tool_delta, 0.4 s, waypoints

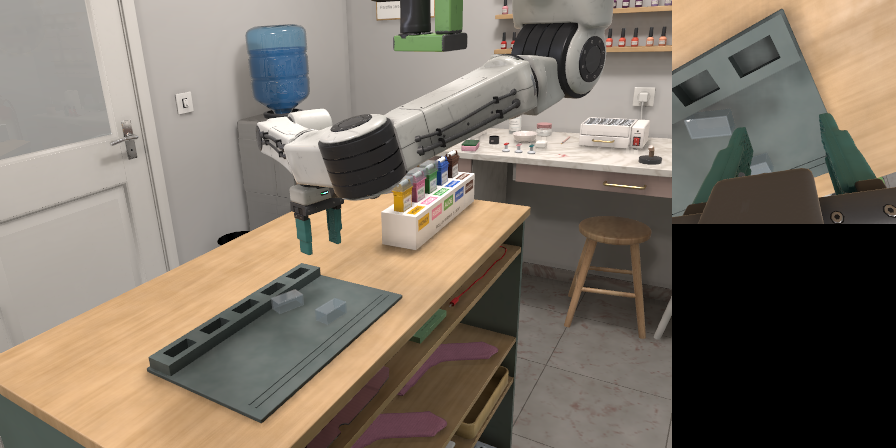R -56 423 1040, 1 100 0, 76 -1 64, 62. Base. Camera 531, -2 35 94, 100 6 0

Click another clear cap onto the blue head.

R477398548501500510500 B500500500
